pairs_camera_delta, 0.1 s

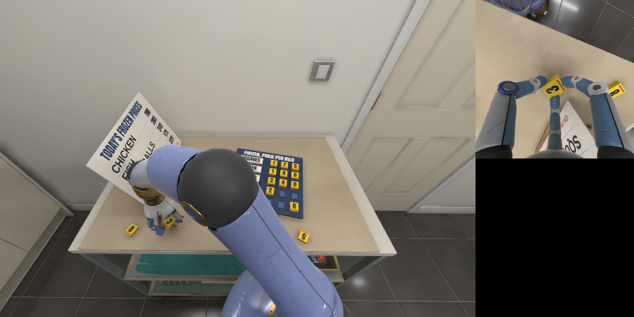R -239 217 670, -1 70 71, -98 -14 13, 30, tips 0 -24 146, 19 11 146, -20 12 146. Base. Camera 681, 0 -70 -71

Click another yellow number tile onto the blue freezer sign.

position x=+47 y=-24 z=-6 rotation rx=+0.0 ry=-2.3 rz=-2.8 grip=-15 thumb thumb_x=+0 thumb_y=+9 thumb_z=-4 index index_x=-9 index_y=-5 index_z=-4 middle middle_x=+10 middle_y=-7 middle_z=-4 | base forward=+0 left=+0 turn_left=+0.0
